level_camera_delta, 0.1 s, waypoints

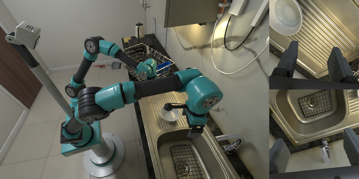R 195 495 274, 0 100 0, 4 0 100, 94. L 95 669 668, 18 97 -18, -59 26 76, 53. Camera 1737, -6 70 71, 100 8 0

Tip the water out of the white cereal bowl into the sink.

R500501501500499500500 L539580460493489497500
